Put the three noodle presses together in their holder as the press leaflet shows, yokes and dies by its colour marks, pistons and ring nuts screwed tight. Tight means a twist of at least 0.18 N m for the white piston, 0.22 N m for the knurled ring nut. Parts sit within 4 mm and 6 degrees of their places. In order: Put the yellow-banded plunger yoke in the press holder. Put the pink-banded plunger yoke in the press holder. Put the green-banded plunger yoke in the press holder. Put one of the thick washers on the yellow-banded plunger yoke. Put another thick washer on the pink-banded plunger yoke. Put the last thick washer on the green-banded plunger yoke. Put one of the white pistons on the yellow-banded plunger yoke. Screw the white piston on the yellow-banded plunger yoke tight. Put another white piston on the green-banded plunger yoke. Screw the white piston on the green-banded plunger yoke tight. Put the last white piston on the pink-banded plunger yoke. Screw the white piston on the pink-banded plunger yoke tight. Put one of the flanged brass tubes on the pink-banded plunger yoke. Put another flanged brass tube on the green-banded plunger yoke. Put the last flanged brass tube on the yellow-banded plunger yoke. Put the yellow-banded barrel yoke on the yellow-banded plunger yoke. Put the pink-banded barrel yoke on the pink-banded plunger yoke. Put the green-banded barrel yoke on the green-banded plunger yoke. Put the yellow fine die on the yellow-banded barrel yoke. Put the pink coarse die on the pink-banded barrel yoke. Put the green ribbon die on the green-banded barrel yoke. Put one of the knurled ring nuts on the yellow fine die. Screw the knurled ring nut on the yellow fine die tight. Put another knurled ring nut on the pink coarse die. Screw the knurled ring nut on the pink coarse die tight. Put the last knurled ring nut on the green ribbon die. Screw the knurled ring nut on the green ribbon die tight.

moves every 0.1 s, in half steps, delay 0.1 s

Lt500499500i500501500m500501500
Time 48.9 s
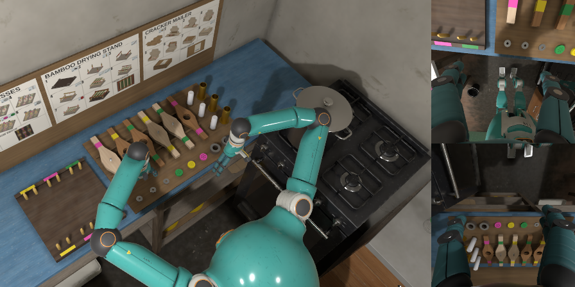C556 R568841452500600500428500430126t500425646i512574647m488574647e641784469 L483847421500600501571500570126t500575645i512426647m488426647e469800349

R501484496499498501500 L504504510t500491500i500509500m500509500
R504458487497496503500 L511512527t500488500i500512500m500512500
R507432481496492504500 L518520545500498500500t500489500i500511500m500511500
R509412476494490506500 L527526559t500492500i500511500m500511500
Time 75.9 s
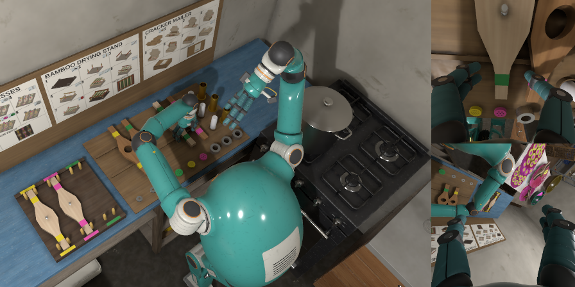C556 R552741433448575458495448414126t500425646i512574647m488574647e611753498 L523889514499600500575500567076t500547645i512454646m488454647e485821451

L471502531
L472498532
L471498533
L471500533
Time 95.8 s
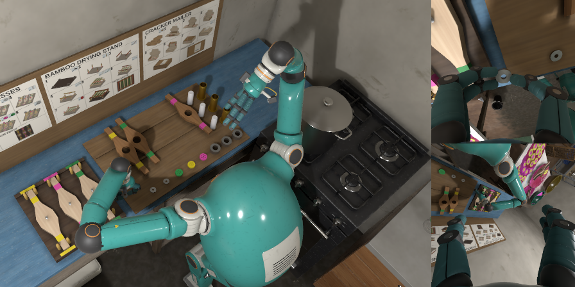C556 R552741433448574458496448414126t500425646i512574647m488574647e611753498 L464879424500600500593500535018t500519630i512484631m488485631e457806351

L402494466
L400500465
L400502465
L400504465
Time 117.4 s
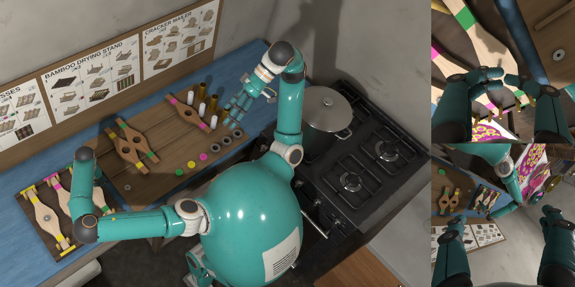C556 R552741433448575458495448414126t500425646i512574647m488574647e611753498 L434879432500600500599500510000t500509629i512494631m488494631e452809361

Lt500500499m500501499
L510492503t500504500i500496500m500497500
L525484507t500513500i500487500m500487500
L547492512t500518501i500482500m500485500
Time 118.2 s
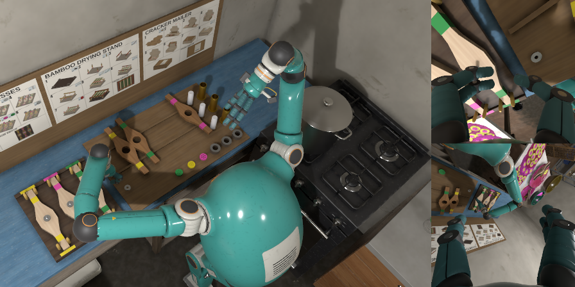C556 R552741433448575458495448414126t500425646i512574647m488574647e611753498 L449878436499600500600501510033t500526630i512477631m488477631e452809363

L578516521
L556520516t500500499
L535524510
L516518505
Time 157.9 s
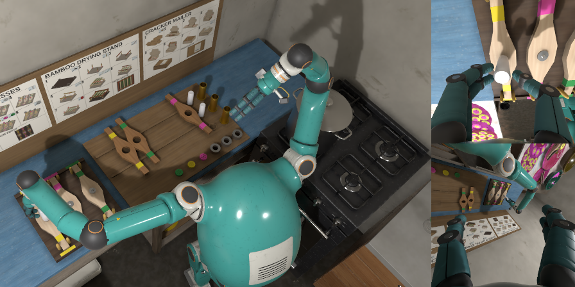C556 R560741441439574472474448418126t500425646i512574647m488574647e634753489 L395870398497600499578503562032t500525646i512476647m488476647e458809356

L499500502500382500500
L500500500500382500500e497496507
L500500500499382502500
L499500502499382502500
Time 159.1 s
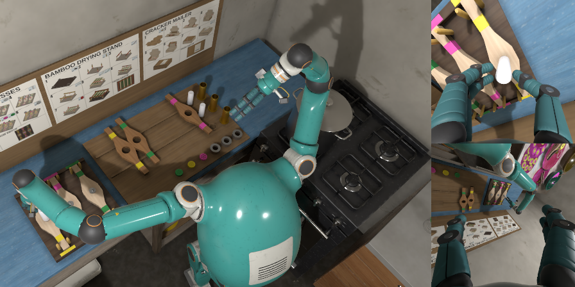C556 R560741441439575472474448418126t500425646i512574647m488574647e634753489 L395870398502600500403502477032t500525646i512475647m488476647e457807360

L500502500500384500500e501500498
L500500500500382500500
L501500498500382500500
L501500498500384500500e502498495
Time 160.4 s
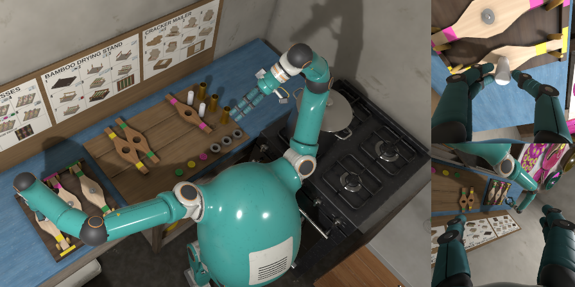C556 R560741441439575472474448418126t500425646i512574647m488574647e634753489 L395870398500600503534503406027t500522646i512478647m488478647e458805358

Lt500499500i500505500m500506500
Li500505500m500501500
L499500502500502500500i500505500m500501499
L500500500500504500500i500506500
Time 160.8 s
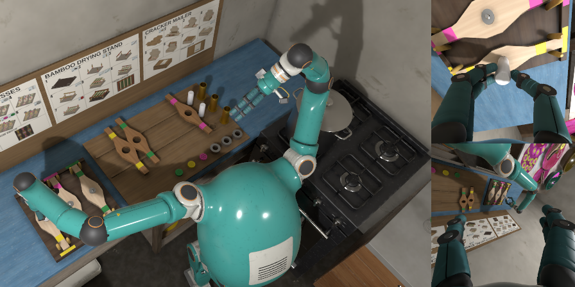C556 R560741441439574472474448418126t500425646i512574647m488574647e634753489 L395870398500600503533503406022t500521646i512483647m488481647e458805358

L500502500500518500500t500492497i500504498m500507498e498508499
L500502500500538500500t500486495i500507497m500511497
L498502499500572500500t500485495i500508496m500511497
L499502502500604500500
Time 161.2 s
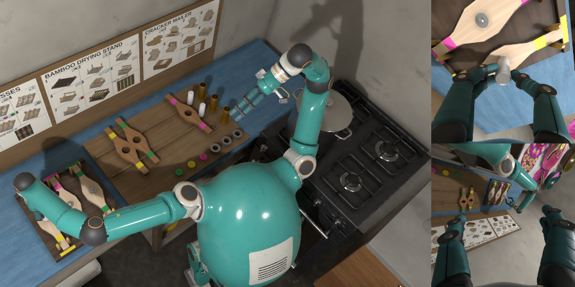C556 R560741441439574472474448418126t500425646i512574647m488574647e634753489 L395870398501600503512503401019t500520645i512485647m488483647e458806358

L499502502500614500500t500486495i500509497e496506505
L499502502501618498500t500484494i500510496m500512496
L499502502501620498500t500483493i500511495m500514495
L501502503500618500500t500482493i500512495e497504503
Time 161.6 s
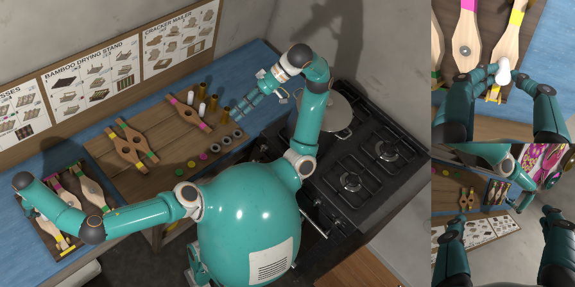C556 R560741441439575472474448418126t500425646i512574647m488574647e634753489 L395870398503600501431503427018t500519645i512485646m488483647e457806359

L501502503500616500500
L501502503500616500500
L502502501500618500500e498506499
L502502501501618498500
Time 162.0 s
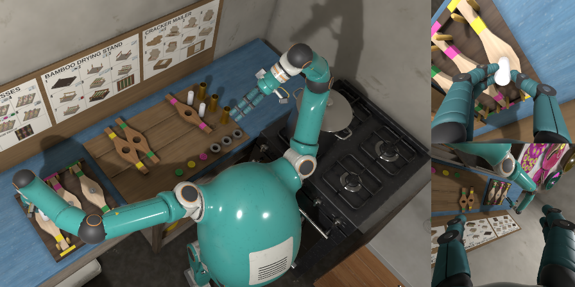C556 R560741441439575472474448418126t500425646i512574647m488574647e634753489 L395870398502600498400502508018t500519645i512485646m488483647e457806360

L502502501501618498500
L503502499500618500500e502504495
L503502499500618500500
L503502499498616499500
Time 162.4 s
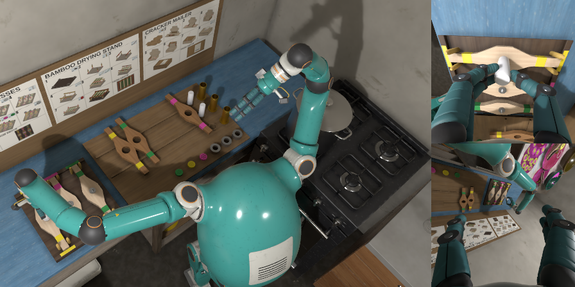C556 R560741441439574472474448418126t500425646i512574647m488574647e634753489 L395870398500600498444502583018t500519645i512485646m488483647e457807359

L503502497498618499500e505506489
L502502496501618498500
L502502496501618498500
L502502495500618500500e505508489
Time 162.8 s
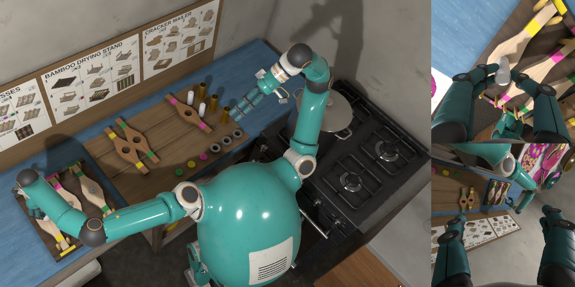C556 R560741441439575472474448418126t500425646i512574647m488574647e634753489 L395870399498600498529502596018t500519645i512485646m488483647e457808358

L502502495500620500500
L502502495500618500500e501510492
L501502494500616500500
L500502496501616498500
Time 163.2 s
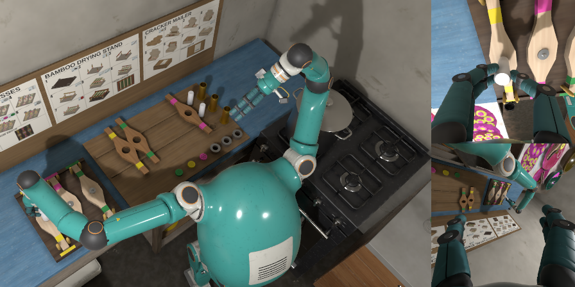C556 R560741441439575472474448418126t500425646i512574647m488574647e634753489 L395870398497600501593503536018t500519645i512485646m488483647e458809356

L500500496499608497500e500504500
L502500496500594500500
L501500498500558500500
hold
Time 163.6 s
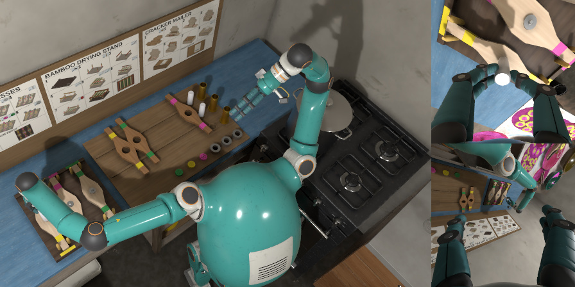C556 R560741441439575472474448418126t500425646i512574647m488574647e634753489 L395870398498600503593503463018t500519645i512485646m488483647e458810356

hold
hold
Lt500491497i500506498m500507498
L501498498500496500500t500499500i500501500m500501500
L501498498500482500500t500501500i500499500m500499500
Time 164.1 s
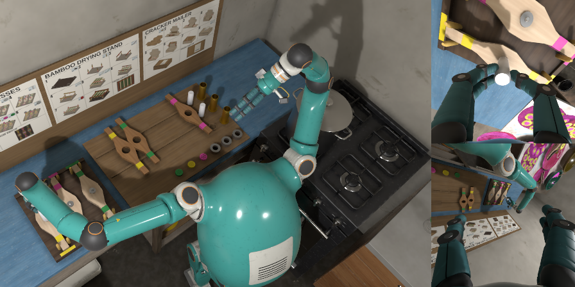C556 R560741441439575472474448418126t500425646i512574647m488574647e634753489 L395870398498600502592503460019t500519645i512484646m488482647e458810356

L500498500500462500500t500503500i500498500m500498500e501504498
L500498500500428500500t500504499i500497499m500497499
L500500500500398500500t500505499i500493499m500495499
L502500501500384500500t500503500i500493500e499498502
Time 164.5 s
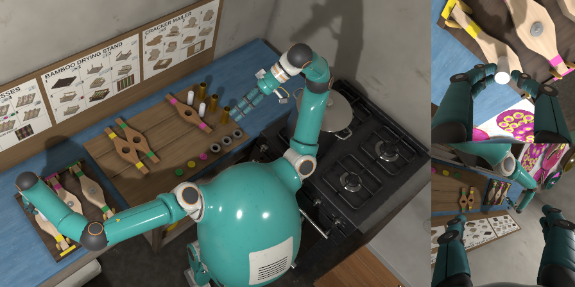C556 R560741441439575472474448418126t500425646i512574647m488574647e634753489 L395870398498600501600502500026t500523645i512481646m488479647e458810356

L502500501499382502500m500497500
L500500500499382502500i500498500m500499500
L499500502500380500500e497496507
L499500502500382500500i500501500
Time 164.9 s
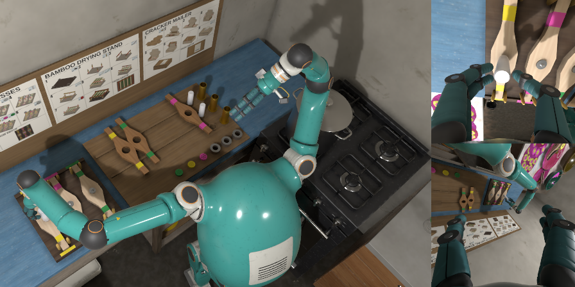C556 R560741441439574472474448418126t500425646i512574647m488574647e634753489 L395870398497600499562503578033t500525645i512475646m488476646e458808357

L499500502500382500500
L500500500499382502500e498498505
L500500500499382502500
L500500500500382500500
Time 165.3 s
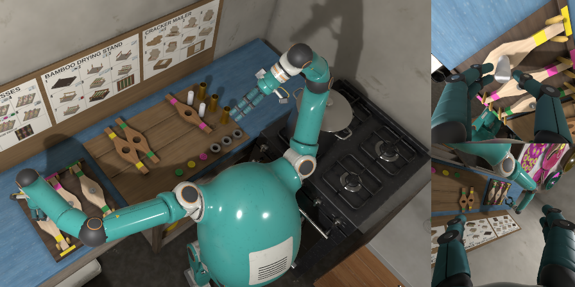C556 R560741441439574472474448418126t500425646i512574647m488574647e634753489 L395870398499600497477503597032t500525645i512476646m488476646e457808358

L500500500500384500500e495500507
L500500500500384500500
L498500499500384500500
L498502499498382499500
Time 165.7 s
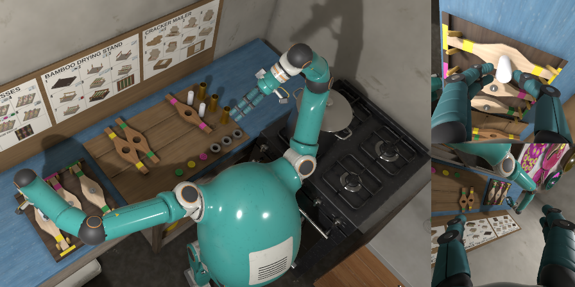C556 R560741441439575472474448418126t500425646i512574647m488574647e634753489 L395870398502600498410503543032t500525645i512476646m488476646e457807359

L499500502499382502500e497502501
L500500500499382502500
L501500498500382500500
L500500500500382500500e501498498
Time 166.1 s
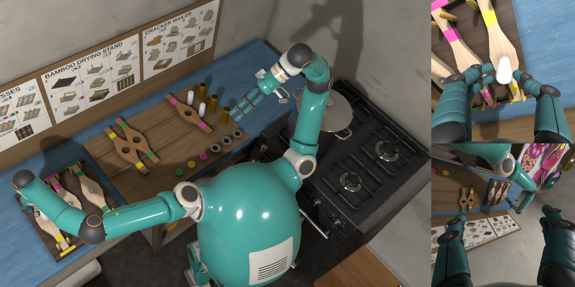C556 R560741441439575472474448418126t500425646i512574647m488574647e634753489 L395870398503600500410503456032t500525645i512476646m488476646e457807360

L500500500500382500500
L500500500500382500500
L501500498500384500500e506500492
L501500498500392500500
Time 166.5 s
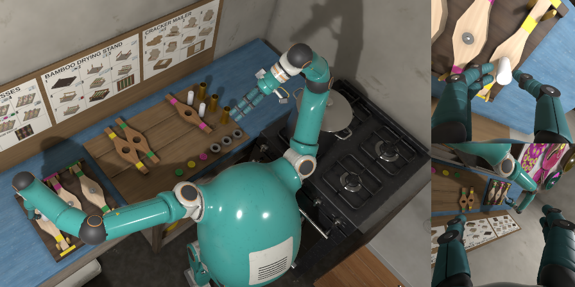C556 R560741441439575472474448418126t500425646i512574647m488574647e634753489 L395870398502600502478503403032t500525645i512476646m488476646e457805359

L501502498500404500500
L500500500500444500500
L500500500500482500500
hold
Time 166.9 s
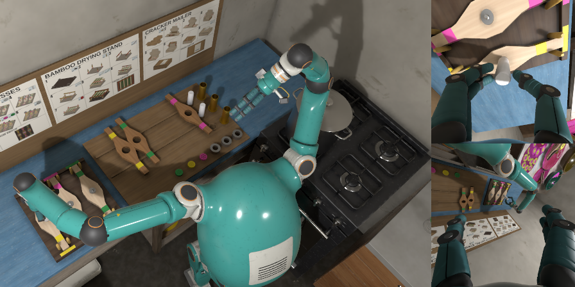C556 R560741441439574472474448418126t500425646i512574647m488574647e634753489 L395870398500600503533503406032t500525645i512476646m488476646e458805358

L500500500
Lt500496500i500503500m500504500
Lt500495500i500504500m500505500
Lt500495500i500504500
Lt500495500i500504500m500505500
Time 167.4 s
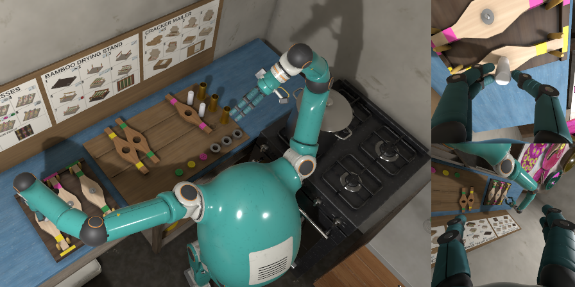C556 R560741441439575472474448418126t500425646i512574647m488574647e634753489 L395870398500600503533503406027t500522645i512478646m488478646e458805358

L500500500500502500500t500501500i500504500m500505500
Lt500501500i500504500m500502500
L499502502500504500500i500504501m500499500
L500502500500518500500i500504501
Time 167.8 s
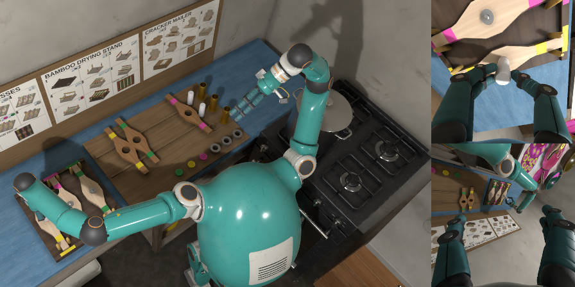C556 R560741441439575472474448418126t500425646i512574647m488574647e634753489 L395870398500600503532503405023t500522646i512483646m488482647e458805358

L500502500500538500500i500505500m500499500e498508499
L498502499500572500500t500496499i500503499m500503499
L498502499500602500500t500491497i500506497m500507498
L499502502500614500500t500487495i500508496m500509497e495504507
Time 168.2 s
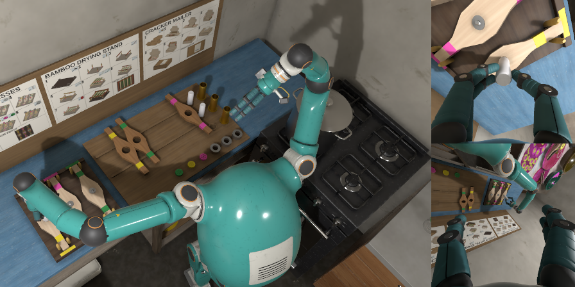C556 R560741441439575472474448418126t500425646i512574647m488574647e634753489 L395870398501600503501503400022t500522646i512486647m488481647e458806358

L499500502500618500500t500486495i500509496m500510497
L499500502500620500500t500485494i500511495m500511496
L502500501500618500500t500484493i500512495m500513495e496504505
L502498501501618498500t500482493i500513495m500515495
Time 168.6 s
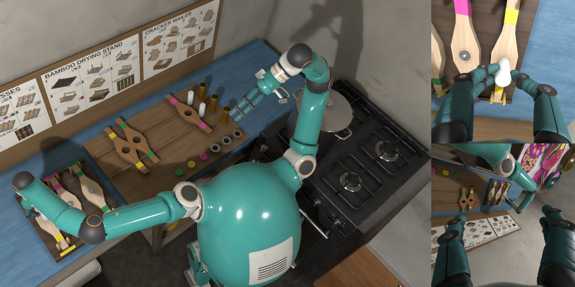C556 R560741441439575472474448418126t500425646i512574647m488574647e634753489 L395871398503600501423503436018t500520645i512487646m488482646e457806360

L502500501501618498500t500480492i500515494m500516494
L501500503500620500500e498504499
L502500501500620500500
L502500501500616500500
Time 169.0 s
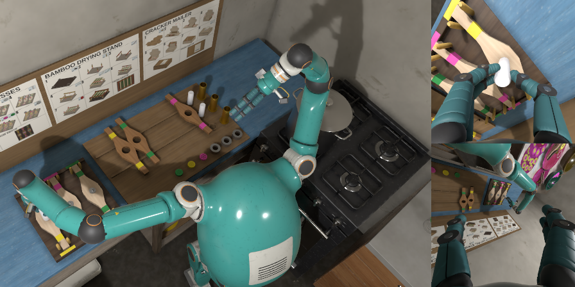C556 R560741441439575472474449418126t500425646i512574647m488574647e634753489 L395871398502600498402503521017t500519645i512487646m488483646e456807360

L503500499500618500500e503506493
L503502499501618498500
L501502498501618498500
L502502496500618500500e505506489
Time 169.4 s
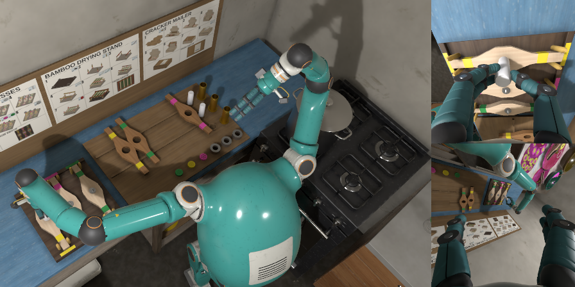C556 R560741441439574472474448418126t500425646i512574647m488574647e634753489 L395871398500600497454502589017t500519645i512487646m488483646e457807359

L503502497500616500500
L502504496500618500500
L502504495501618498500e504508491
L502504495499618497500
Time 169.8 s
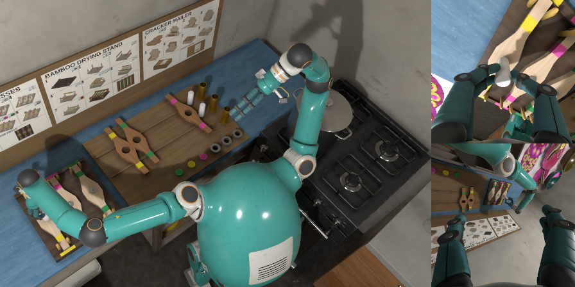C556 R560741441439575472474448418126t500425646i512574647m488574647e634753489 L395871399497600498541503591017t500520645i512488646m488483646e458808358

L503504493498618499500e504510491
L503504493500618500500e505508489
L501504492501616498500e503508493
L501504494499608497500e501506498
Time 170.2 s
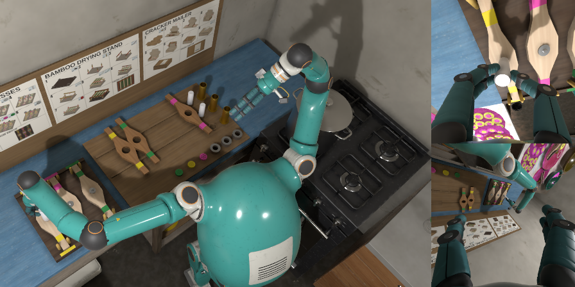C556 R560741441439575472474448418126t500425646i512574647m488574647e634753489 L395871399496600501597503525017t500519645i512487646m488484646e458810356

L501504494498590499500
L499504497500554500500i500519492m500512495
Lm500509496
hold
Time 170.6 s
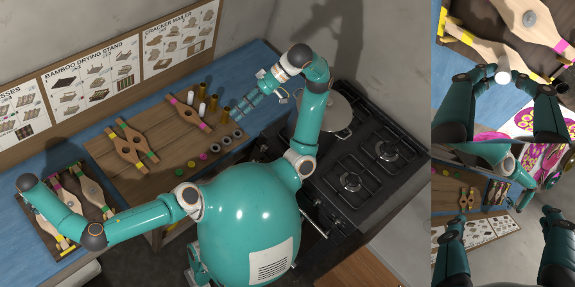C556 R560741441439574472474448418126t500425646i512574647m488574647e634753489 L395871398498600502593503463017t500519645i512483647m488487645e458810356

L501504503500502500500
hold
Lt500485494i500517494m500506498
Lt500495498i500506498m500502499
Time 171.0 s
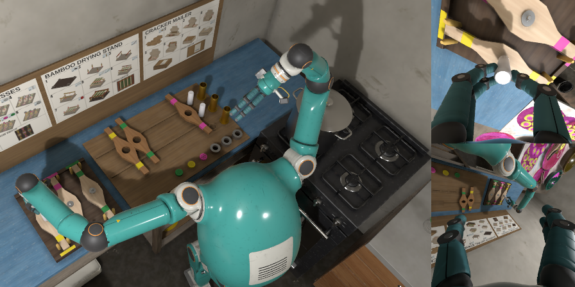C556 R560741441439574472474448418126t500425646i512574647m488574647e634753489 L395871398498600503592503461017t500519645i512483647m488488645e458810355

Lt500501500i500499500m500499500
Lt500502500i500498500m500498500
L501502503t500503500i500497500m500496500
Lt500504500i500496500m500495500
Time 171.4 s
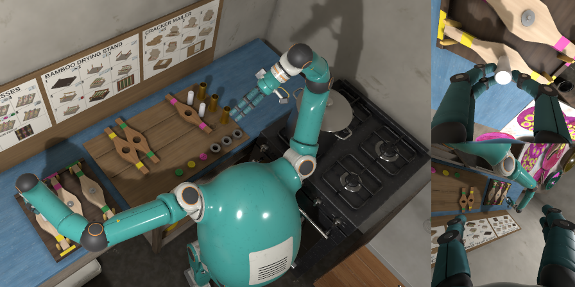C556 R560741441439575472474448418126t500425646i512574647m488574647e634753489 L395872398498600503592503461022t500522645i512481647m488486645e458810356

Lt500510500i500490500m500486501
Lt500507500m500484501
Lt500504500m500489501
Lm500496501
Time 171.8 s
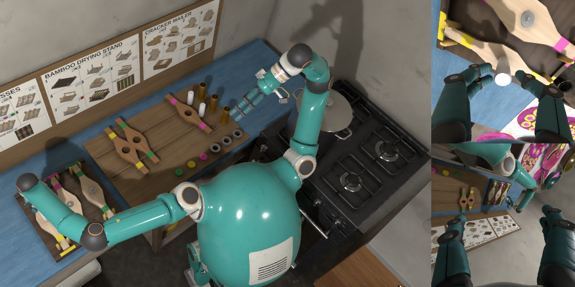C556 R560741441439574472474448418126t500425646i512574647m488574647e634753489 L395872398498600503592503461041t500530645i512472647m488472646e458810356

hold
L500490500m500501500
L500478500i500500499m500501500
L501458498
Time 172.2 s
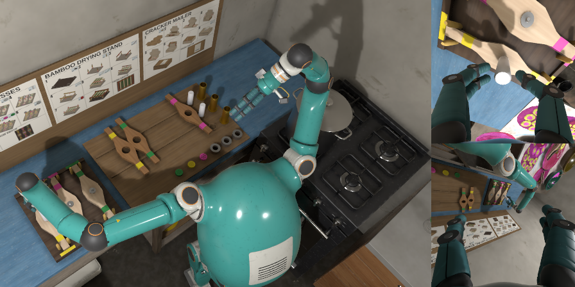C556 R560741441439575472474448418126t500425646i512574647m488574647e634753489 L395870398498600503592503461043t500530645i512471647m488470646e458810356

L512446499
L545462502e517508472
L578484502e533520449
L595496503e539520445
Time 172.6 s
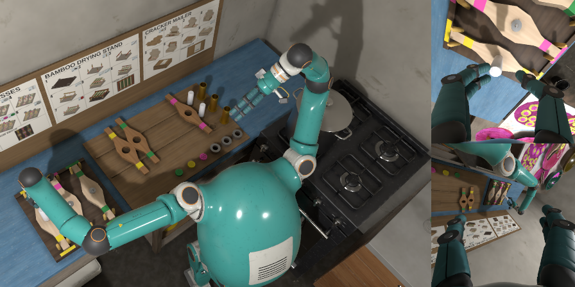C556 R560741441439575472474448418126t500425646i512574647m488574647e634753489 L402861398497600503592503461043t500530645i512471646m488471646e460810353

L600502502e539518452
L597504503e538512458
L591504503e541494461
L574502502e534486471
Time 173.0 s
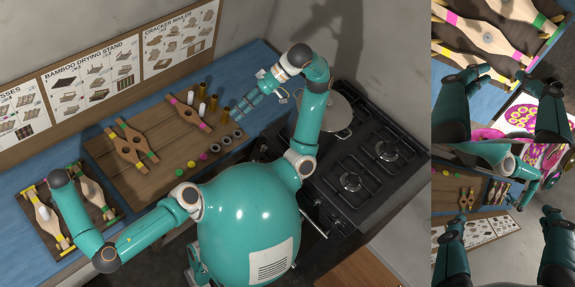C556 R560741441440575472474448418126t500425646i512574647m488574647e634753489 L423861399497600502592504461043t500530645i512471646m488471646e469814341

L554502502e524496480
L528502501
hold
L500500500
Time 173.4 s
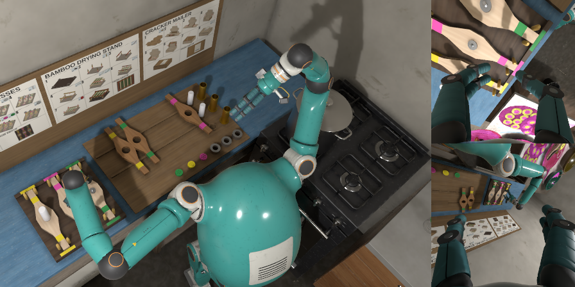C556 R560741441439575472474448418126t500425646i512574647m488574647e634753489 L433862399497600502592504461043t500530645i512471646m488471646e475813336

hold
B500500499
B500500491
B500500476
B500500459
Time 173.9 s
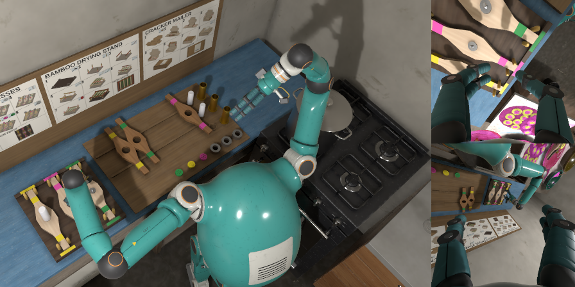C556 R560741441439575473473448419126t500425646i512574647m488574647e635753489 L432862400497600503592503460043t500530645i512471646m488471646e474813338

B500500445
B500500438
B500500435
B500500438
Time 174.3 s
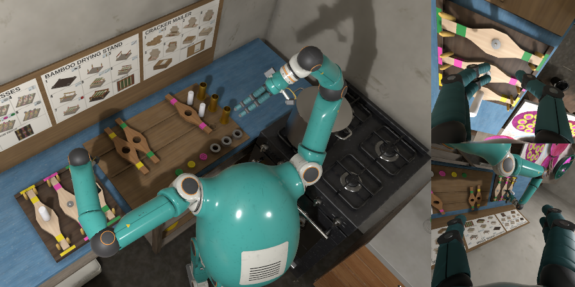C556 R566741445436574482461448424126t500425646i512574647m488574647e647753480 L434862424498600503584503447043t500530645i512471646m488471646e465813356

B500500446
B500500459
B500500475
hold
